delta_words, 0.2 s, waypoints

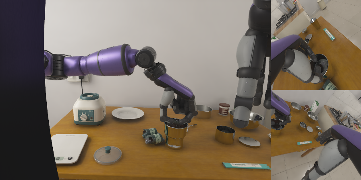R 290 125 382, 0 100 0, 72 0 70, 168, tips 26 -19 216, 37 182 218, 7 183 219, -22 184 213, -49 181 180. L 200 326 715, 0 100 0, -100 0 0, 9, tips 29 -56 196, 30 -107 198, 11 -76 121, -17 -71 108, -38 -70 96. Camera 439, 1 23 97, 100 -3 0

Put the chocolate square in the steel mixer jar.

R right 0t500500500i500500500m500500500r500500500 L right 0 open 1t500500500i500500500m500500504r500500504l501502507
